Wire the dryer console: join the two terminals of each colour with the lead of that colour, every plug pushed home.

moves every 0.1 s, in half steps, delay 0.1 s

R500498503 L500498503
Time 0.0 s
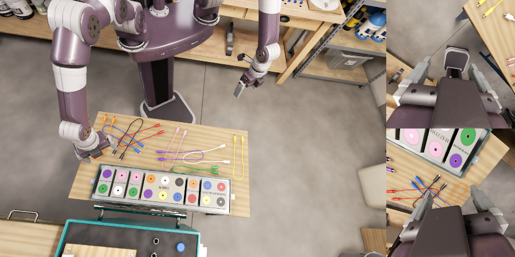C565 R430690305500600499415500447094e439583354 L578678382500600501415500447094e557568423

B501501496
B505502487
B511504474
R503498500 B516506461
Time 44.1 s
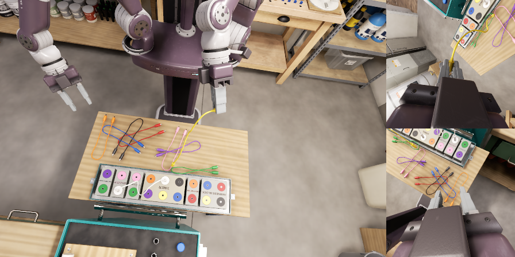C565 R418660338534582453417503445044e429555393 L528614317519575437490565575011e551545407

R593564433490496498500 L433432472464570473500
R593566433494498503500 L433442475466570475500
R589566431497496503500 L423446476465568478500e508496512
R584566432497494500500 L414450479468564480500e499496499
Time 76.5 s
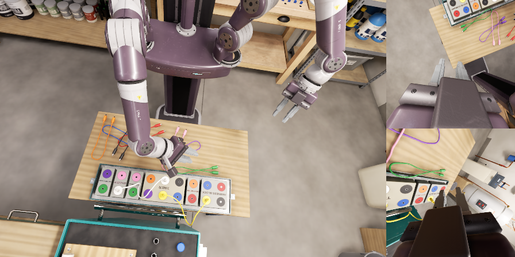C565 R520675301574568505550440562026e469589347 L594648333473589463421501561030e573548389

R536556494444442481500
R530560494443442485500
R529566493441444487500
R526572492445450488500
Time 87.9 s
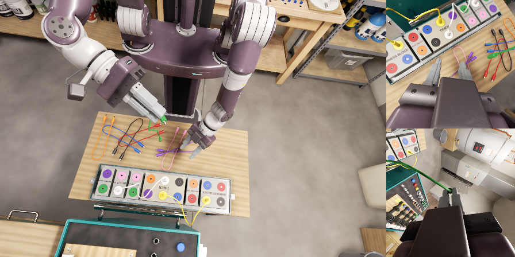C565 R491595301576544452560425526010e455548393 L511686311455580461433499575044e542574353

L425502570514508498500
L421504562510510502500
L428504543
L440502521501504501500
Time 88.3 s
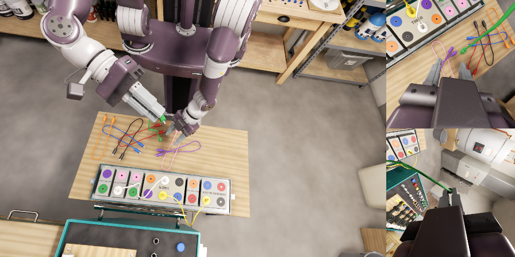C565 R491595301576544452560425526010e455548393 L495687325455584471437493577044e531571358

L466500507
L490500504
hold
hold
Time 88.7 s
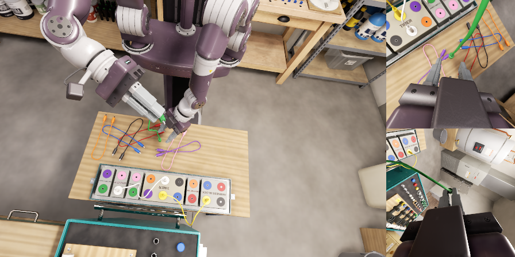C565 R491595301576544452560425526010e455548393 L489688326454584471438493578044e526572360

L501498501
hold
hold
L485506490
L472512479
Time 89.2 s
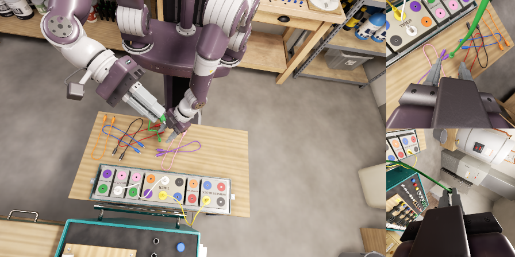C565 R491595301576544452560425526010e455548393 L489688326454584471438492578044e526572360

L479508484
L493500496500500500460
L501498501500500500460
L503498503500500500468
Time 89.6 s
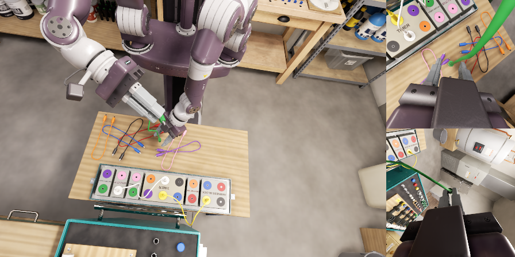C565 R491595300576544452560425526010e455548393 L485690323454584472438492578032e523575358

hold
R497502503 L501492501
R481516504501502499500 L501464501497500503500
R463534504507504496500 L501430501491500508500
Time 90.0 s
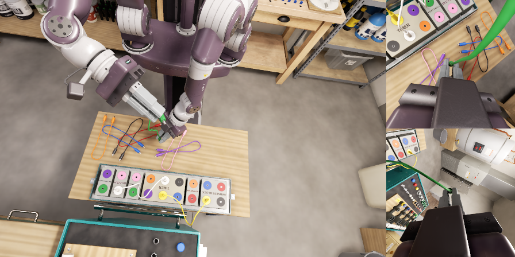C565 R491595301576544452560425526010e455548393 L485689323454584472438492578012e523574359

R443552506520510495500 L493400490481500521500
R426568506531518493500 L484386468471500530500
R422574504544526492500 L467408432466494534500
R419576501554534491500 L451440398468484533500
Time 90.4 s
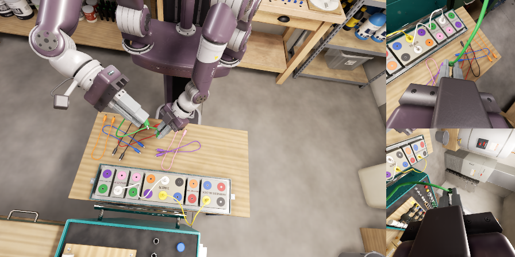C565 R479606301574547452558419511010e451550389 L483670320443573461439494579012e530564367

R422574499554538491500 L443470381475476523500
R425570499550538492500 L443488378485470514500
R433564502544536494500 L446502383497470503500
R440558504538534494500 L450512394507474493500
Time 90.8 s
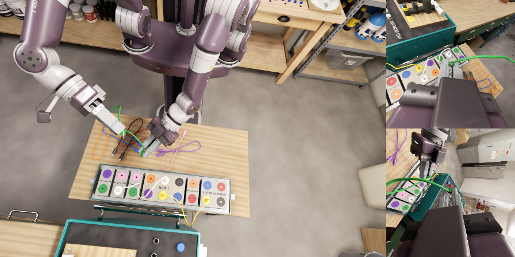C565 R462622301567559454548419466010e445553383 L472662296440555441428496569012e525571361

R446552504533532497500 L458530411515478486500
R452546501528530495500 L466548425522482482500
R455542498526530495500 L475562444525488480500
R456542497523530495500 L483572458526492478500
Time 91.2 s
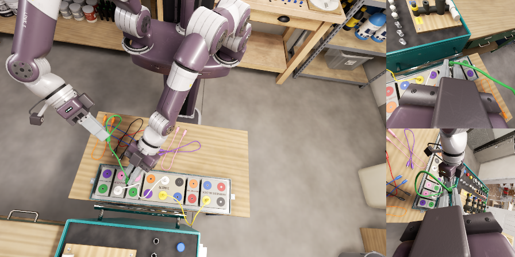C565 R449634301559567455532430436010e439557378 L462669275456566439417497556012e516583353

R454548494524532494500 L490588471528494480500
R452554490526534492500 L493598484525496482500
R458552482524534494500 L499594493513496491500
R467542479520530492500 L501582499504498496500
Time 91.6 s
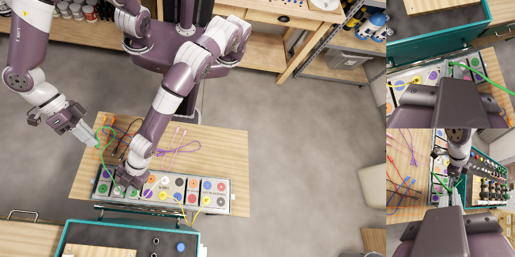C565 R438645299553572455511442419010e434562373 L458688268470582452415499552012e509602345

R483522488510518496500 L503548503
R496506498503506500500
hold
hold
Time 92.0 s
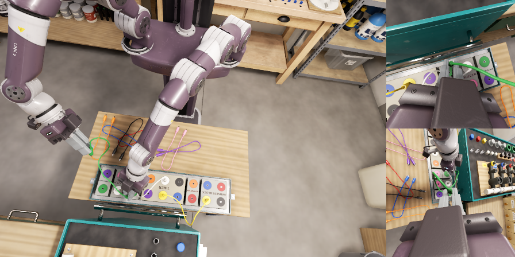C565 R433652296549575455496450413010e431565370 L458699268472584453414500551012e508612343

hold
hold
R506496500 L503500500
R507496502
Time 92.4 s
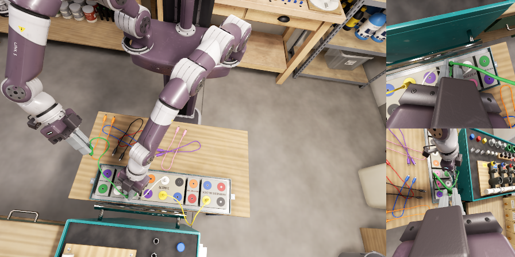C565 R433652296549575455497450413010e431565369 L458699268472584453414500551012e508612343

L504498502
hold
hold
hold
